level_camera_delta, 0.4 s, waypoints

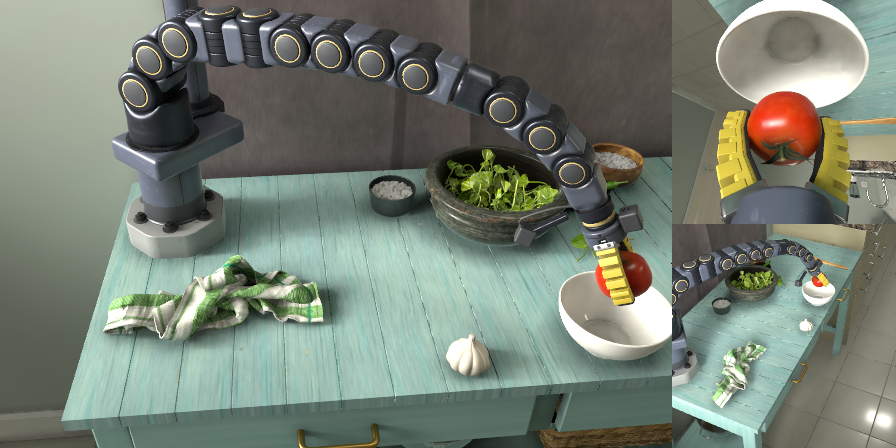R 373 547 644, 49 85 -21, 38 1 92, 58. Camera 669, 0 58 81, 100 0 0

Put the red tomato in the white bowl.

R505522498500500497492
